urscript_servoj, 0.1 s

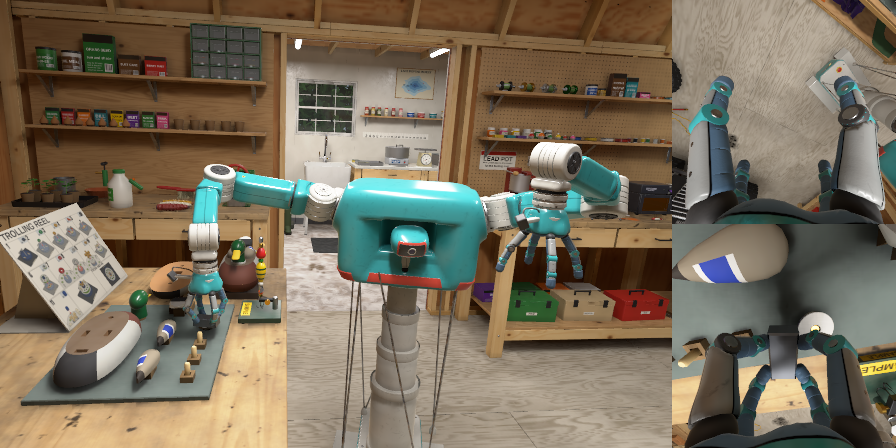R joints 65 95 -78 103 -82 70 64, 399 -499 65, 0 1 -100, -74 67 1, 38, tips 0 -27 121, 25 0 121, 0 25 122, -28 0 122. L joints 99 57 -66 81 -76 106 -42, 510 249 300, 0 0 -100, 0 -100 0, 126, tips 0 73 123, 73 0 123, 0 -73 123, -73 0 123. Torso joints 411. Base. Camera 1383 -35 569, -96 -14 -23, -15 99 4
servoj([1.1400, 1.6630, -1.3658, 1.8045, -1.4291, 1.2260, 1.1099]) # right
rq_move(178) # right
set_thumb([0.000, -0.027, 0.121]) # right
set_index([0.025, 0.000, 0.121]) # right
set_middle([0.000, 0.025, 0.122]) # right
set_ring([-0.028, 0.000, 0.122]) # right
servoj([1.7338, 0.9992, -1.1584, 1.4064, -1.3240, 1.8575, -0.7378]) # left
rq_move(0) # left
set_thumb([0.000, 0.073, 0.123]) # left
set_index([0.073, 0.000, 0.123]) # left
set_middle([0.000, -0.073, 0.123]) # left
set_ring([-0.073, 0.000, 0.123]) # left
set_torso([0.411])
set_base([0.000, 0.000, 0.0000])

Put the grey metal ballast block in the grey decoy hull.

servoj([1.1227, 1.7955, -1.3537, 1.8632, -1.3779, 1.2212, 1.1510]) # right
rq_move(208) # right
set_thumb([0.000, 0.003, 0.103]) # right
set_index([-0.015, 0.000, 0.091]) # right
set_middle([0.000, -0.018, 0.088]) # right
set_ring([0.015, 0.000, 0.089]) # right
servoj([1.7328, 1.0005, -1.1581, 1.4079, -1.3239, 1.8568, -0.7380]) # left
set_base([0.000, 0.000, 0.0004])
